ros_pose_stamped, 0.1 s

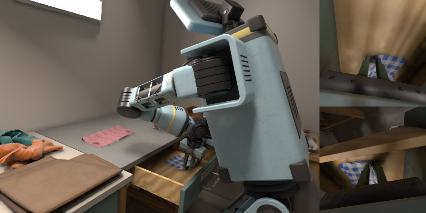R 222 -138 744, 18 19 -97, -98 -1 -19, 19. L 222 -28 742, 20 -11 -97, 98 3 19, 19. Base. Camera -157 792 1192, 55 -81 -19, -82 -57 7
right_pose: {position: {x: 0.2216, y: -0.1376, z: 0.7442}, orientation: {x: -0.711, y: 0.691, z: 0.000, w: 0.131}}
right_gripper: {position: 0.0186}
left_pose: {position: {x: 0.2220, y: -0.0280, z: 0.7425}, orientation: {x: 0.695, y: 0.710, z: 0.028, w: 0.111}}
left_gripper: {position: 0.0192}
base: {forward: 0.0000, left: 0.0000, turn_left: 0.000}

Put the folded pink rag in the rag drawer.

right_pose: {position: {x: 0.2175, y: -0.1493, z: 0.7443}, orientation: {x: -0.711, y: 0.694, z: 0.016, w: 0.113}}
left_pose: {position: {x: 0.2166, y: -0.0164, z: 0.7426}, orientation: {x: 0.695, y: 0.713, z: 0.009, w: 0.095}}
